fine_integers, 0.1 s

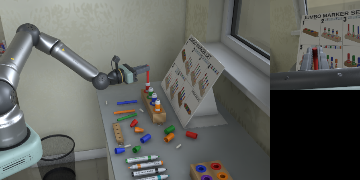R 697 -12 170, 97 -23 7, -23 -97 0, 10. Base. Camera -209 -1051 763, 56 69 -46, 77 -64 -2
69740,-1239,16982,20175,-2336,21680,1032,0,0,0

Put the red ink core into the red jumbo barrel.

69740,-1238,14781,20168,-2339,21686,0,-11,7,-1
